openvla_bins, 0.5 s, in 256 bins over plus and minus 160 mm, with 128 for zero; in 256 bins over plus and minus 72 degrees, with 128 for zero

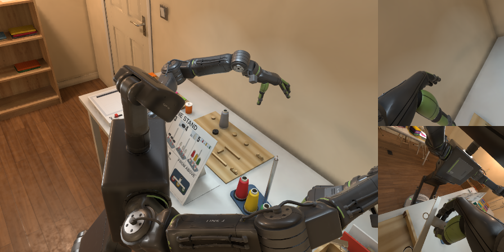R 326 258 820, -3 79 61, -94 -23 25, 19, tips 15 29 124, 23 63 125, 6 63 125, -10 43 56, -22 42 50. L 340 -110 1265, 24 75 61, -97 25 7, 96, tips 15 12 123, 21 -106 124, 4 -106 125, -13 -107 122, -28 -104 102. Base. Camera 1008, 2 -79 -61

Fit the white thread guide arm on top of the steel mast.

115 67 207 127 156 149 11 128 128 128 128 128 128 128 128 128 128 128 128 128 128 128 128 128 128 128 128 128 255 128 128 128 128 128 128 128 128 128 128 128 128 128 128 128 128 128 128
